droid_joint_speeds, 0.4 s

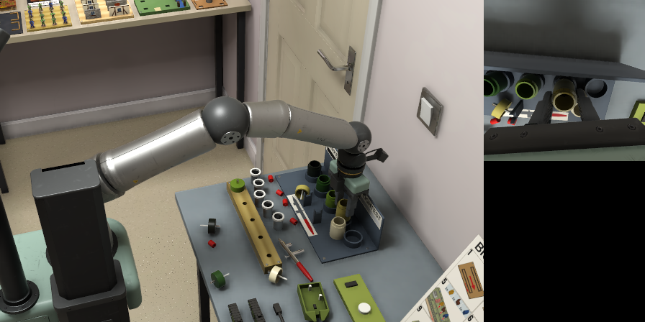R joints 102 57 20 65 -19 61 -2, 19 -662 72, 0 1 -100, -98 -17 0, 38. Torso joints 513. Base. Camera -1084 -27 1241, 74 -24 -63, -30 -95 1

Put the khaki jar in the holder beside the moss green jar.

[0.00, 0.02, -0.01, 0.00, 0.00, -0.03, 0.00, 0.68, 0.000, 0.000, 0.000, 0.000]
